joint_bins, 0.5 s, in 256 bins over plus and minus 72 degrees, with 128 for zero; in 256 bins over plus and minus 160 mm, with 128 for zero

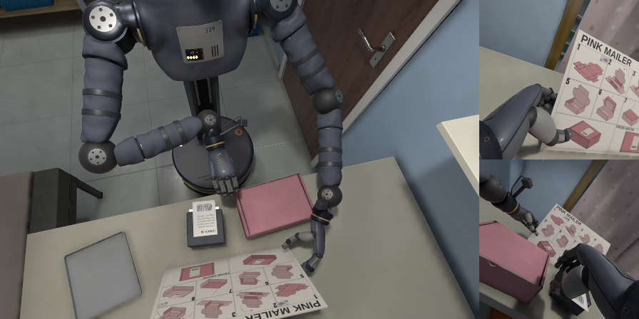R joints 65 23 -104 122 -6 -97 105, 472 -2 951, 45 8 -89, 89 0 46, 27, tips 15 27 124, 21 68 125, 4 69 125, -12 70 122, -27 72 109. L joints 48 28 -54 56 109 -20 8, 727 120 918, 18 -86 -49, -98 -18 -4, 56, tips 15 -11 124, 21 -82 125, 4 -82 125, -12 -83 121, -27 -85 109. Torso joints 759. Base. Camera 699 -70 1739, -37 14 -92, 27 96 4

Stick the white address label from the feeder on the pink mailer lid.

109 137 107 125 70 109 135 79 128 128 128 128 128 128 128 128 128 128 128 128 128 128 128 125 135 127 138 128 124 129 147 128 128 128 129 127 128 128 128 128 128 128 128 128 128 128 128 128 128 128
